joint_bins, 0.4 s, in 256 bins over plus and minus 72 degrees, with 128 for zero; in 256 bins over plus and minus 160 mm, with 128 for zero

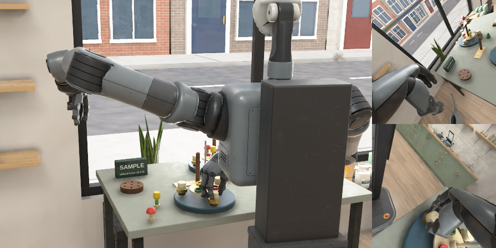R joints 41 31 -60 119 76 -73 -40, 347 91 65, 1 3 -100, -50 86 2, 28, tips 17 23 123, 25 67 125, 6 68 125, -14 43 56. L joints 72 127 -74 109 125 -52 -21, 459 528 312, 0 0 -100, -96 27 -1, 48, tips 17 -15 124, 26 -79 125, 6 -79 125, -13 -40 67. Torso joints 675. Base. Camera -1096 447 670, 96 -17 -24, -17 -98 1

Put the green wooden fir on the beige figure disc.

128 128 128 128 128 128 128 93 128 128 128 129 133 128 128 131 128 128 126 134 128 128 128 128 128 128 128 127 128 128 128 128 128 128 128 128 128 128 128 128 128 128 128 128
